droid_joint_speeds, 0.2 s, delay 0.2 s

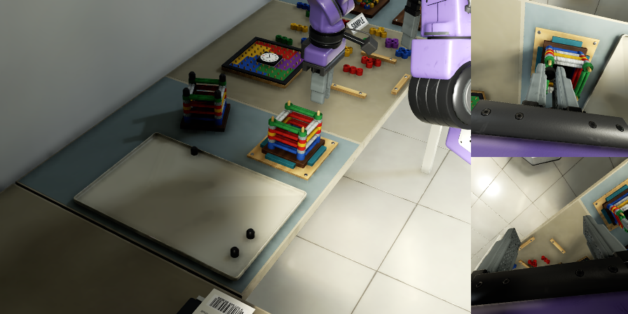R joints 151 10 56 112 -13 -73 88, 359 7 1042, 0 0 -100, 0 100 0, 94. L joints 155 -12 2 120 29 -42 32, 434 205 921, 0 0 -100, -48 88 0, 15. Torso joints 724. Base. Camera -453 886 1622, 69 -37 -62, -48 -88 0

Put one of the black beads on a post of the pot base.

[0.01, 0.00, 0.00, 0.01, 0.00, 0.00, 0.00, 0.00, -0.12, 0.01, 0.00, 0.00, -0.02, 0.15, -0.06, 1.00, 0.000, 0.000, 0.000, 0.00]
